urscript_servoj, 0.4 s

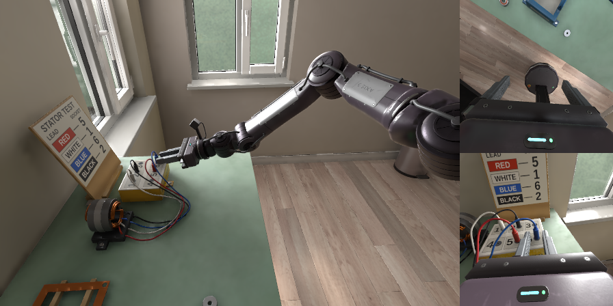R joints 50 102 -101 76 31 -7 -69, 429 -796 70, 83 -49 -26, -51 -86 0, 24. L joints 150 20 -127 97 -74 53 155, 466 120 280, 0 0 -100, 0 -100 0, 110. Torso joints 683. Base. Camera 549 -98 534, -39 -74 -56, -88 47 -1
servoj([0.8744, 1.7766, -1.7704, 1.3336, 0.5381, -0.1240, -1.2112]) # right
rq_move(199) # right
servoj([2.6161, 0.3560, -2.2249, 1.6883, -1.2996, 0.9228, 2.6993]) # left
rq_move(0) # left
set_torso([0.683])
set_base([0.000, 0.000, 0.0000])

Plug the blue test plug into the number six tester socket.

servoj([0.9059, 2.0517, -1.5879, 1.6033, 0.1300, -0.0256, -1.2464]) # right
servoj([2.6111, 0.3571, -2.2245, 1.6901, -1.2960, 0.9179, 2.7030]) # left
set_torso([0.684])
set_base([0.000, 0.000, -0.0001])
